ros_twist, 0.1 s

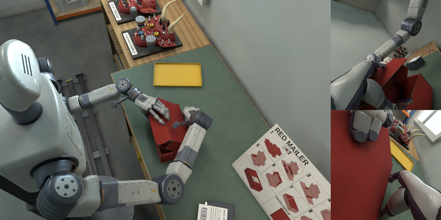R 593 51 56, 0 0 -100, 16 99 0, 96, tips 13 -16 120, 22 96 127, 6 106 125, -10 40 66, -21 39 60. L 447 70 142, 33 -66 -67, -31 60 -74, 96, tips 16 12 123, 28 -112 122, -4 -108 125, -15 -106 122, -28 -105 102. Camera 254 -497 1181, 20 50 -84, 93 -37 0

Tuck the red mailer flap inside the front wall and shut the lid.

right_twist: {linear: {x: 0.000, y: 0.000, z: 0.000}, angular: {x: 0.00, y: 0.00, z: 0.00}}
right_gripper: {position: 0.096}
right_thumb: {thumb_x: 0.000, thumb_y: 0.000, thumb_z: 0.000}
right_index: {index_x: 0.013, index_y: 0.017, index_z: -0.003}
right_middle: {middle_x: 0.000, middle_y: 0.000, middle_z: 0.000}
right_ring: {ring_x: 0.000, ring_y: 0.000, ring_z: 0.000}
right_little: {little_x: 0.000, little_y: 0.000, little_z: 0.000}
left_twist: {linear: {x: 0.000, y: 0.000, z: 0.000}, angular: {x: 0.00, y: 0.00, z: 0.00}}
left_gripper: {position: 0.090}
left_thumb: {thumb_x: -0.003, thumb_y: -0.015, thumb_z: -0.002}
left_index: {index_x: -0.031, index_y: 0.043, index_z: 0.008}
left_middle: {middle_x: 0.026, middle_y: 0.011, middle_z: -0.007}
left_ring: {ring_x: 0.000, ring_y: 0.000, ring_z: 0.000}
left_little: {little_x: 0.000, little_y: 0.000, little_z: 0.000}
